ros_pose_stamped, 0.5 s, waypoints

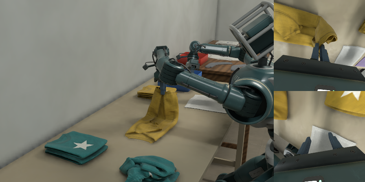R 450 -344 130, -1 44 -90, 49 -78 -39, 60. L 484 -17 153, -1 -15 -99, 0 -99 15, 7. Base. Camera -97 1527 676, 41 -86 -30, -90 -43 0
right_pose: {position: {x: 0.4498, y: -0.3440, z: 0.1295}, orientation: {x: -0.942, y: -0.247, z: -0.053, w: 0.219}}
right_gripper: {position: 0.0596}
left_pose: {position: {x: 0.4845, y: -0.0171, z: 0.1532}, orientation: {x: 0.997, y: -0.001, z: -0.006, w: 0.074}}
left_gripper: {position: 0.0065}
base: {forward: 0.0000, left: 0.0000, turn_left: 0.000}

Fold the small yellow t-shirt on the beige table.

right_pose: {position: {x: 0.4540, y: -0.3214, z: 0.1257}, orientation: {x: -0.955, y: -0.170, z: -0.040, w: 0.239}}
left_pose: {position: {x: 0.4860, y: 0.0202, z: 0.1637}, orientation: {x: 0.995, y: -0.001, z: -0.006, w: 0.102}}
left_gripper: {position: 0.0071}
